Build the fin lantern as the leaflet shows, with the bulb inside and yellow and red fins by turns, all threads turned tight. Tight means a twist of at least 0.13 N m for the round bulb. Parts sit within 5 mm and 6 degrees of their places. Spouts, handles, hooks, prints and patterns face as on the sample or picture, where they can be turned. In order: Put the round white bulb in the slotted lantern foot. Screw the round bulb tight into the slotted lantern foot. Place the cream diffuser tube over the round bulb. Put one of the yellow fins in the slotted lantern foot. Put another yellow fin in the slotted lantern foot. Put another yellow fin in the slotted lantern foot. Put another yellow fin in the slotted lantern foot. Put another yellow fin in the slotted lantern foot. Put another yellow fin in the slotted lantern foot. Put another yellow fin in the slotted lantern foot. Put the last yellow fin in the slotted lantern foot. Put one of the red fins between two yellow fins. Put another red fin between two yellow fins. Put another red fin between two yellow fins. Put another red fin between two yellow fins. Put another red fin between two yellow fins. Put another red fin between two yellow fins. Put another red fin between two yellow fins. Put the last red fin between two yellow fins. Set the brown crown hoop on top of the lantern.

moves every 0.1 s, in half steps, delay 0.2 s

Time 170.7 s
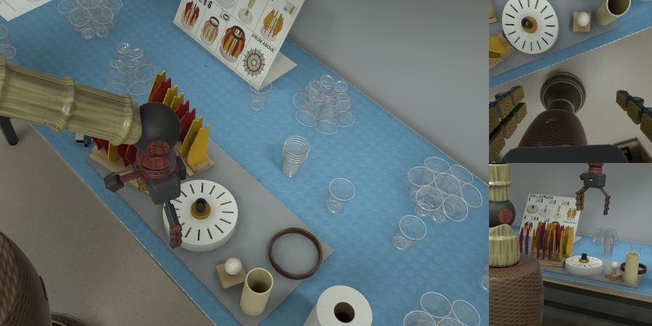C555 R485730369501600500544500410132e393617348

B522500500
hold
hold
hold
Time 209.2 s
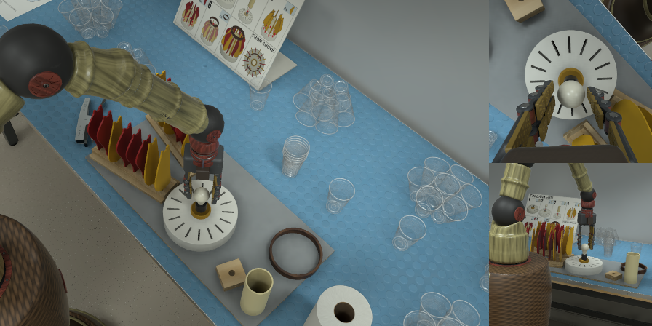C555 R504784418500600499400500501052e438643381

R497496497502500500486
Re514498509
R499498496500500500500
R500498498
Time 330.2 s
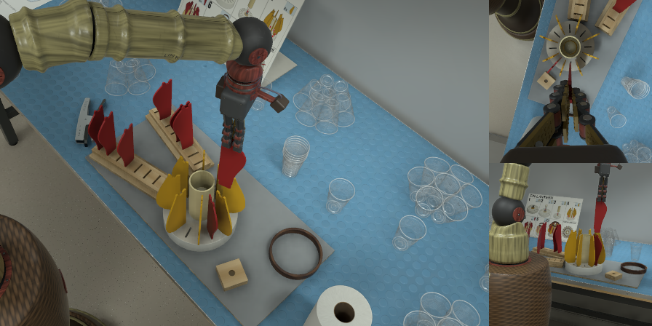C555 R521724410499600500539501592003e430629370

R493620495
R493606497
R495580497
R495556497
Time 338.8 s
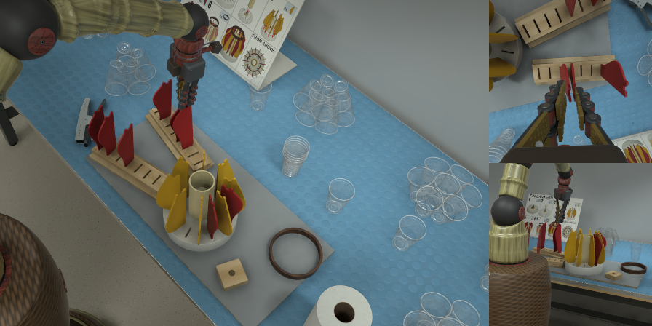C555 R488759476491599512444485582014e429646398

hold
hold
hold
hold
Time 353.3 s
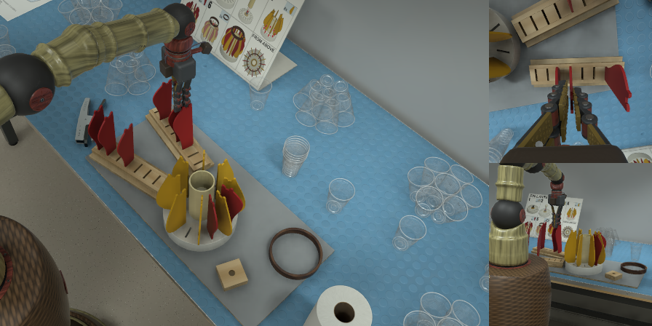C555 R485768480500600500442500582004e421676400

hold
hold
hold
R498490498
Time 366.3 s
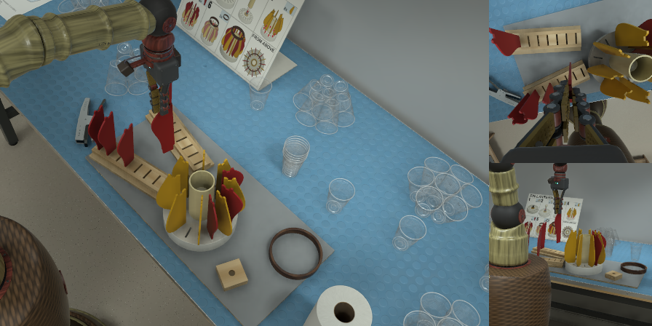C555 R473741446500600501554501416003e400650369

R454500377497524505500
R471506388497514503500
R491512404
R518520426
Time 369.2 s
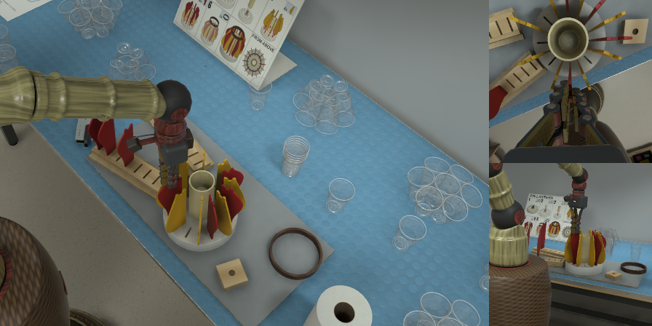C555 R485760410498600499537500407003e402653361

R499506496
R499506496
R499508496
R500508498
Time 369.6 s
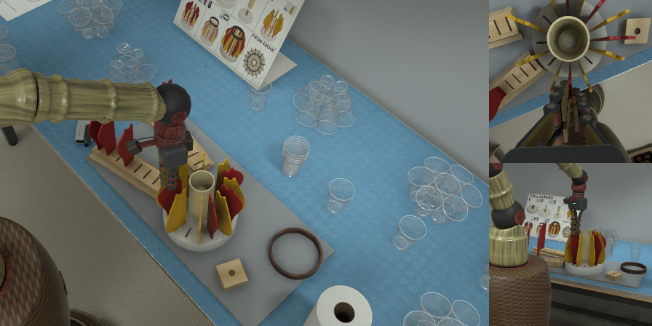C555 R484763410498600499537500407003e403653362

R500508498
R500506498
R499506496
hold
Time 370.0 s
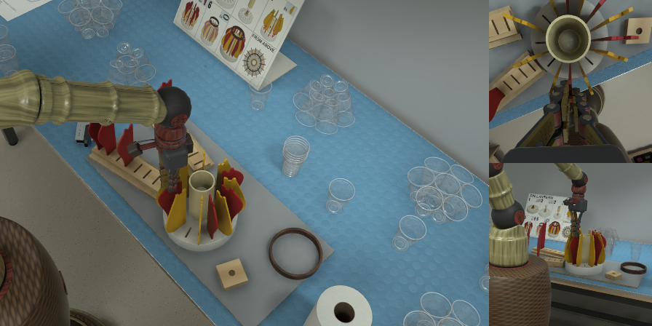C555 R485765410498600499537500407003e404654362

hold
R500496498
hold
hold
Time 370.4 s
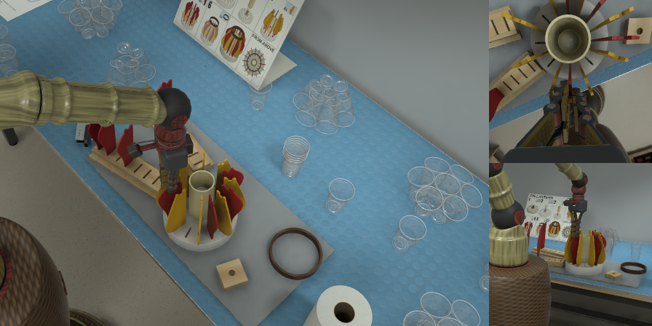C555 R485765410498600499537500407003e404654362

hold
hold
R499498496500500500510
R499498496500500500508
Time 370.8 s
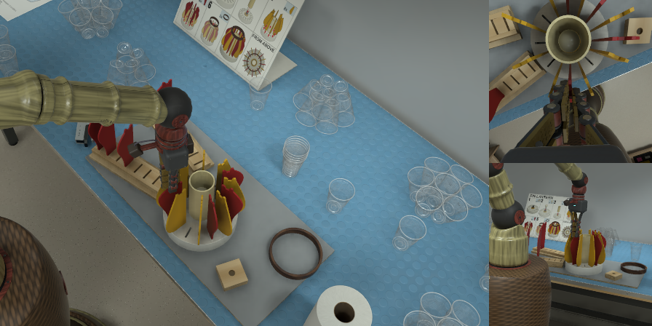C555 R485765410498600499537500407003e404654362

hold
hold
hold
hold
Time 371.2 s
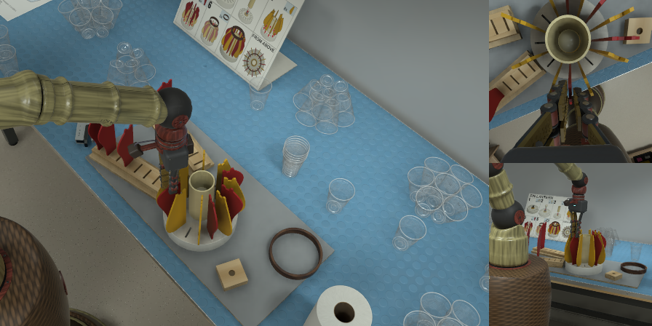C555 R485765410498600499537500407016e404654362

R498492498
R498480498
R496462499
R492438508502496500500
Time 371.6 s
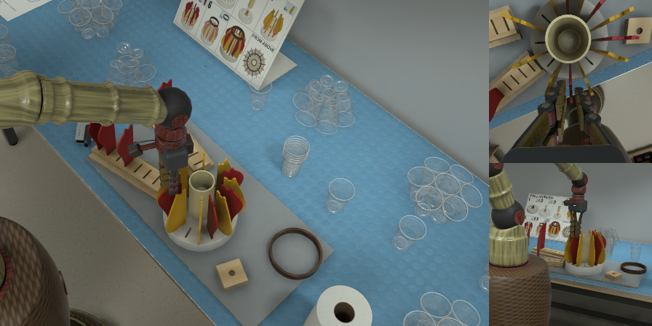C555 R485765410498600499537500407014e404654362

R477426526502488500500
R452444560500476500500
R428478588500464500500
R415500605500456500500
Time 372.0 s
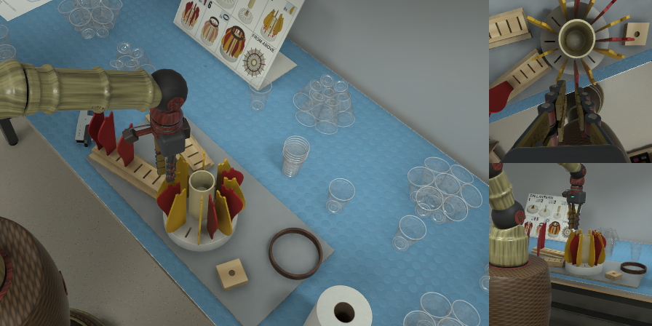C555 R480752416499600500545500410014e399650361

R413502608502454500500
R415502605502456500500
R418502600502458502500
R426508588502462502500
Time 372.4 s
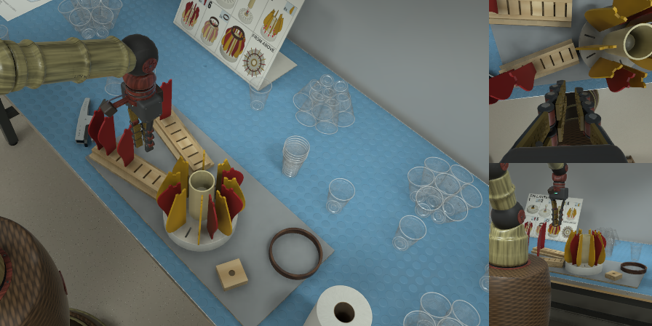C555 R466753435500600499567499425014e397649365

R441516573502470502500
R463524543502480502500
R482526518502490502500
R494518501
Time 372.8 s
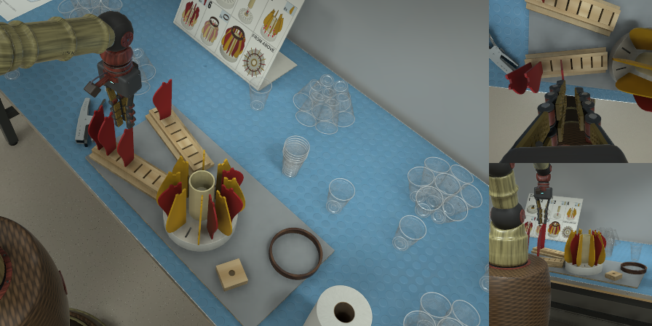C555 R452756453500600499583499444014e397650373

hold
hold
hold
hold
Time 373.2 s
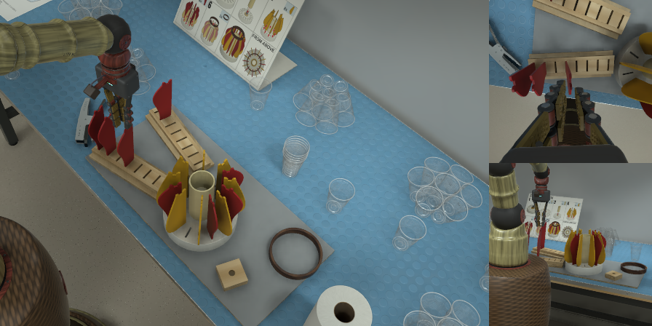C555 R451758454500600499584500445014e397651373

R500510498
R499520496
R499528494
R498524498
R490522502
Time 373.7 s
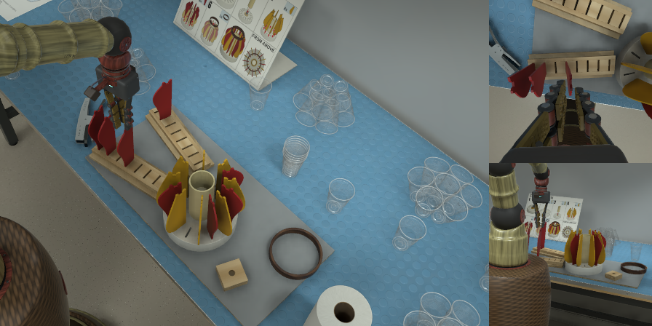C555 R451761454499600499584500445014e398652374

R485520505
R485516505
R486514503
R492506502
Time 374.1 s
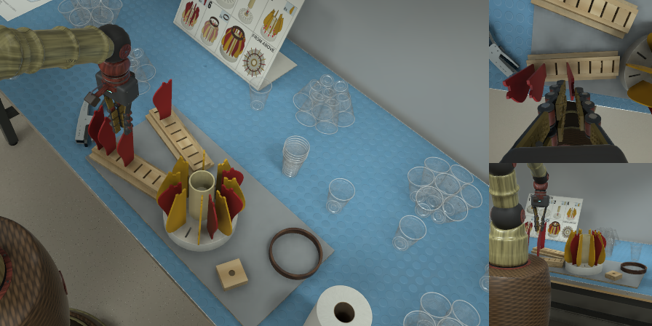C555 R449767455499600500584500445014e398653376

R496502499
hold
hold
hold
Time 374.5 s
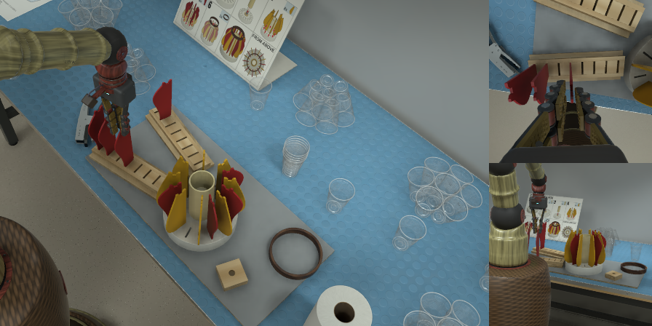C555 R448768455500600500584500445014e398653376

R500496498500500500486
Re497520497
hold
Re497516497
hold
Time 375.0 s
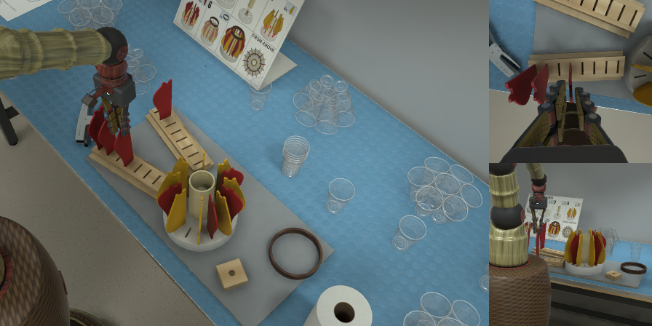C555 R448768456499600500584500445013e398655376

hold
hold
hold
hold
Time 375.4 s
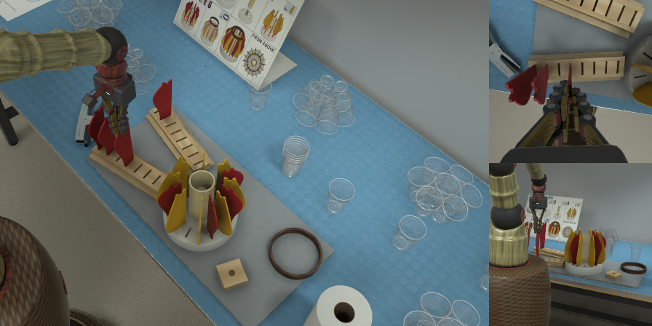C555 R448768456500600500584500445004e398655376

hold
R497488497
R499474496
R499450496
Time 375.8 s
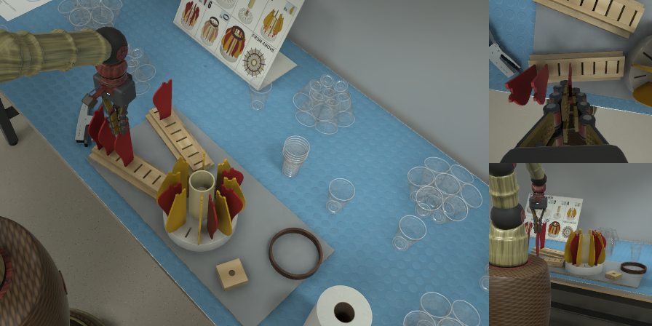C555 R448768456500600500584500445003e398655376

R501426494e491484486
R504406481e486478474
R510398461e483476463
R517402437
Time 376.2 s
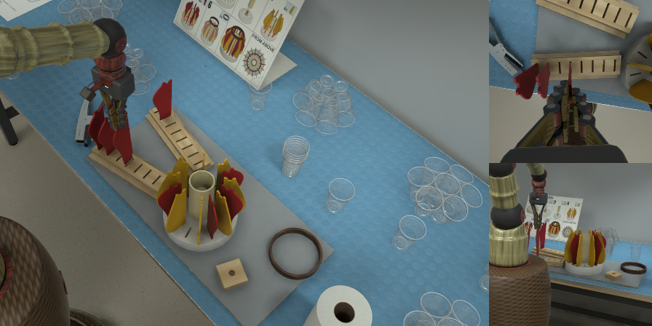C555 R448758455500600500584500445003e395652371

R521416411
R527434393
R531450382498498500500
R536466377498492500500
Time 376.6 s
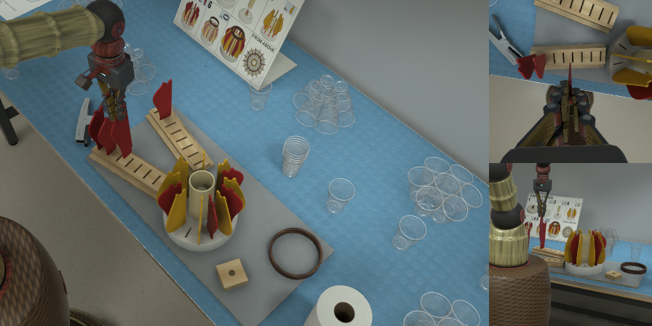C555 R451742444500600500584501445003e391647362

R537476373496484501500
R541484372496480499500
R543490373496478499500
R550500376496482499500
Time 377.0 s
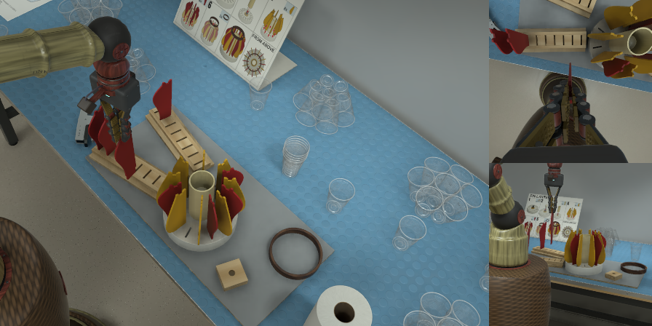C555 R458734418499600501587501451003e382644349

R557508381496490501500
R567520397
R572530420
R577538450
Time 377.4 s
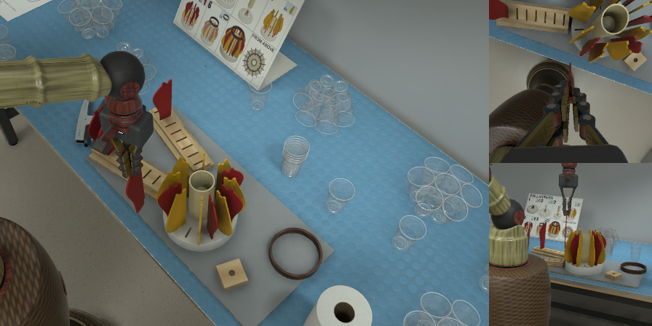C555 R467734397499600500592501460003e379643348

R576542483
R573548516
R568552546
R558558559
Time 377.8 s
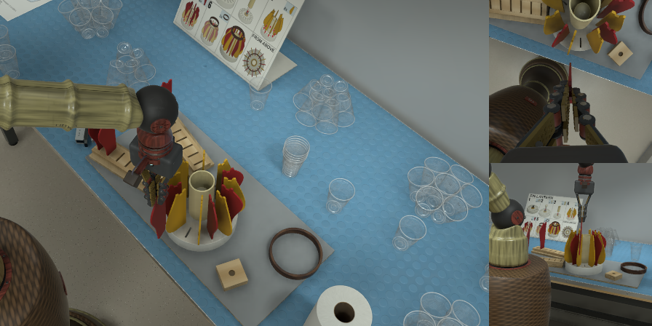C555 R484742387498600499592501460003e394645353

R541562554502498498500
R523558538
R508546519
R501528504
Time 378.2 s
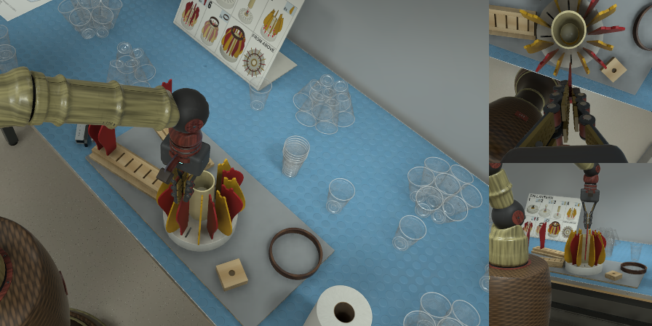C555 R495754398498600498592501461003e407649360

R498512498
hold
R500498498
hold
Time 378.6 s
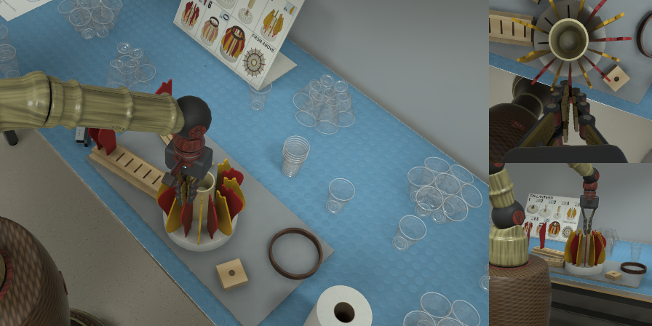C555 R495759399499600499592500461003e408650361

hold
R499502496
R501506496
R501510496
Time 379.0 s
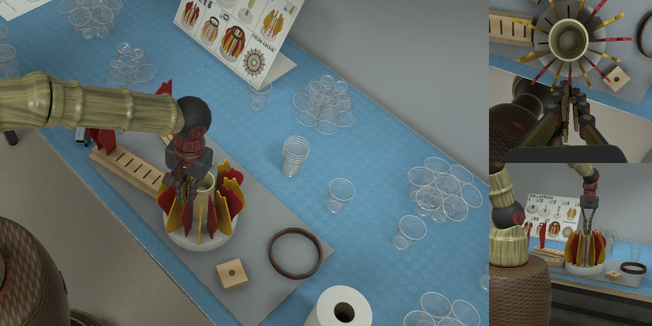C555 R495759399499600499592501461003e408650361

R499508496
R497508497
R497508497
R499510496
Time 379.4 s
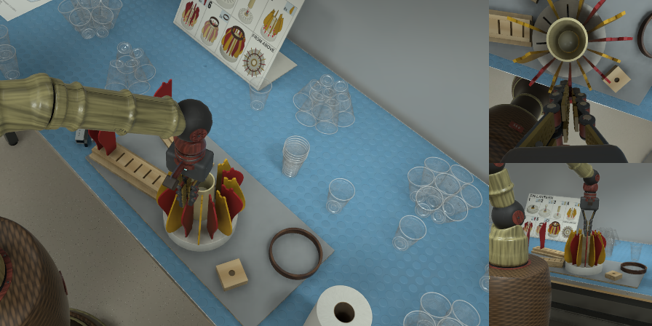C555 R496762399499600499592501461003e409651361

R500510498
R500508498
R500508498500500498500
R497508497
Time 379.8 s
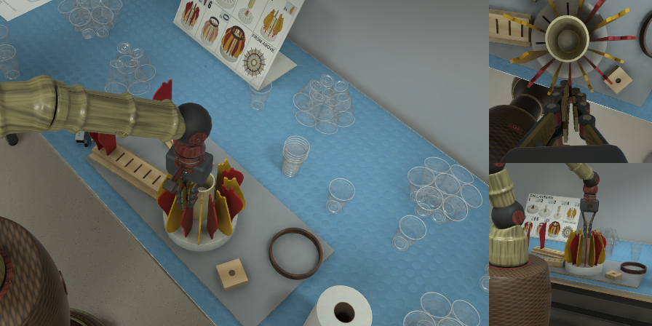C555 R496764399499600499592501461003e410651361

R497508497
Re498532498
R500502498
Re500526500
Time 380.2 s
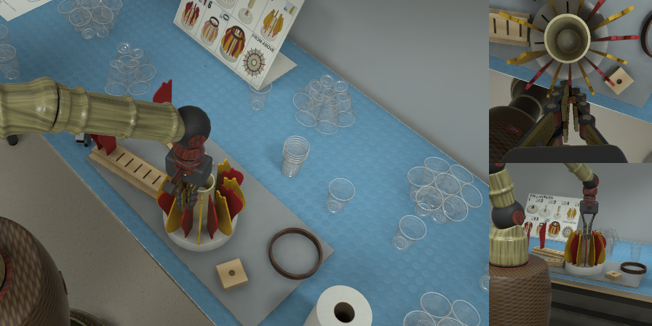C555 R495766399499600499592500461003e410653361

hold
hold
hold
R500498498
